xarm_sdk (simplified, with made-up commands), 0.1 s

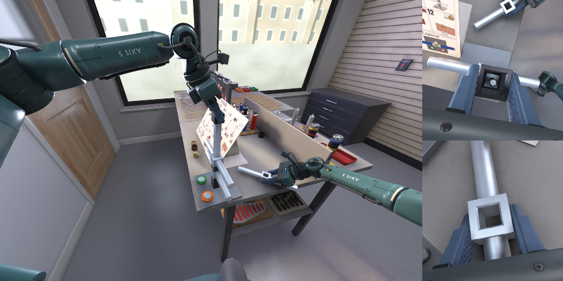R 592 -184 16, 27 69 -67, 93 -36 0, 40. L 523 41 344, 19 -38 -90, -90 -43 -1, 32. Base. Head 7 34. Camera 117 11 526, 82 10 -56, 13 -99 0
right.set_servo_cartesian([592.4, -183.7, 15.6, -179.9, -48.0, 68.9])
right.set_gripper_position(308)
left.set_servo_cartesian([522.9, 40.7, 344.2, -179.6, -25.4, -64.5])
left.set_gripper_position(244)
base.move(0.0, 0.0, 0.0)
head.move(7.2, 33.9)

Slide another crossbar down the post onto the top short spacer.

right.set_servo_cartesian([592.6, -183.7, 15.6, -179.6, -48.0, 68.6])
right.set_gripper_position(231)
left.set_servo_cartesian([522.9, 40.7, 336.2, -179.7, -25.4, -64.5])
left.set_gripper_position(6)
base.move(0.0, 0.1, 0.0)
